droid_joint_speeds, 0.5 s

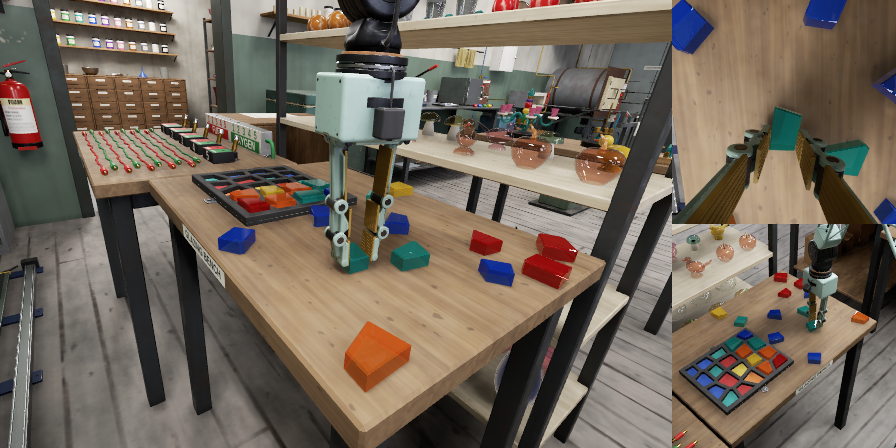R joints 22 48 109 0 22 78, 711 -278 839, 0 0 -100, 98 -18 0, 37. Torso joints 165. Camera 384 -637 1073, 58 72 -38, 80 -60 6

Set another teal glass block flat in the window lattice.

[0.00, -0.06, 0.00, 0.00, 0.06, 0.00, 0.84, 0.000]
